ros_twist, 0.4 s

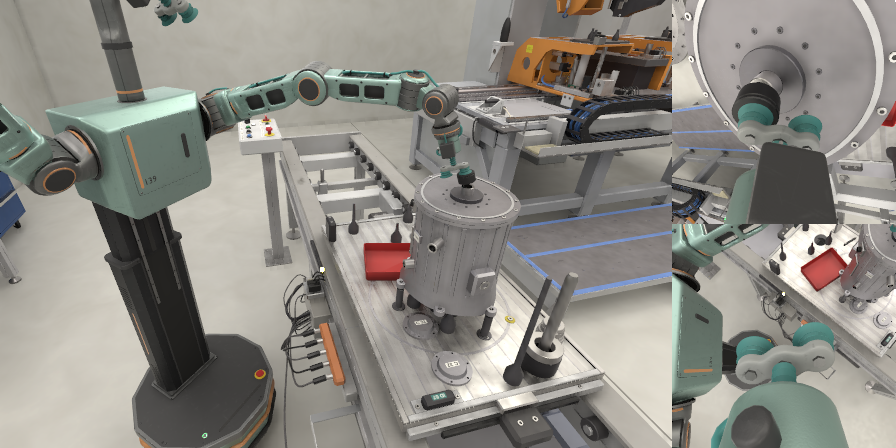R 385 -75 808, -1 66 -75, 99 13 11, 40. L 797 363 444, 33 6 -94, -93 -16 -33, 0. Camera 994 -561 830, -45 73 -51, 86 52 -1

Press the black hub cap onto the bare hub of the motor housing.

right_twist: {linear: {x: 0.000, y: 0.000, z: 0.000}, angular: {x: 0.00, y: 0.00, z: 0.00}}
right_gripper: {position: 0.040}
left_twist: {linear: {x: 0.009, y: 0.002, z: -0.025}, angular: {x: 0.00, y: 0.00, z: 0.00}}
left_gripper: {position: 0.000}
